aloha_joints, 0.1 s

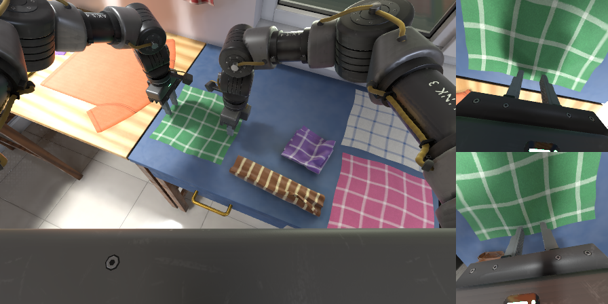R joints 84 0 -109 76 -68 -1 98, 529 -16 806, 2 3 -100, 93 -37 0, 34. L joints 89 14 -122 66 -59 14 34, 613 193 806, -1 -3 -100, -93 38 0, 34. Torso joints 733. Base. Head 0 62. Camera 114 0 1410, 47 0 -88, 0 -100 0
[1.559, 0.244, -2.132, 1.152, -1.024, 0.237, 0.588, 0.31, 1.472, 0.000, -1.907, 1.320, -1.186, -0.021, 1.713, 0.31, 0.733, 0.000, 0.000, 0.000, -0.001, 1.081]

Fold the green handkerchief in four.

[1.543, 0.234, -2.134, 1.130, -1.017, 0.236, 0.588, 0.31, 1.458, 0.000, -1.911, 1.310, -1.178, -0.031, 1.713, 0.31, 0.733, 0.000, 0.000, 0.000, -0.004, 1.082]
